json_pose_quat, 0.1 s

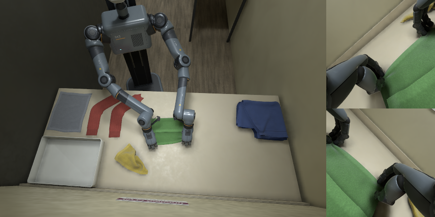R 748 4 18, 1 1 -100, 100 2 1, 22, tips 17 29 122, 25 67 124, 6 69 124, -14 68 121. L 777 213 17, -1 0 -100, -96 27 1, 3, tips 19 -43 118, 25 -61 122, 6 -65 123, -14 -66 121. Base. Camera 1009 54 1196, -38 5 -92, 22 97 -4
{"right": {"position": [0.748, 0.004, 0.018], "rotation": [0.000, -0.701, -0.713, -0.010], "gripper": 0.022, "thumb": [0.017, 0.029, 0.122], "index": [0.025, 0.067, 0.124], "middle": [0.006, 0.069, 0.124], "ring": [-0.014, 0.068, 0.121]}, "left": {"position": [0.777, 0.213, 0.017], "rotation": [0.002, 0.606, -0.796, -0.004], "gripper": 0.003, "thumb": [0.019, -0.043, 0.118], "index": [0.025, -0.061, 0.122], "middle": [0.006, -0.065, 0.123], "ring": [-0.014, -0.066, 0.121]}, "base": [0.000, 0.000, 0.000]}

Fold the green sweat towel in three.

{"right": {"position": [0.746, 0.003, 0.014], "rotation": [0.001, -0.702, -0.712, -0.008], "gripper": 0.000, "thumb": [0.021, 0.061, 0.109], "index": [0.023, 0.048, 0.118], "middle": [0.006, 0.059, 0.121], "ring": [-0.014, 0.064, 0.121]}, "left": {"position": [0.775, 0.215, 0.012], "rotation": [0.004, 0.606, -0.796, -0.007], "gripper": 0.000, "thumb": [0.020, -0.058, 0.112], "index": [0.024, -0.050, 0.119], "middle": [0.006, -0.058, 0.122], "ring": [-0.014, -0.062, 0.121]}}
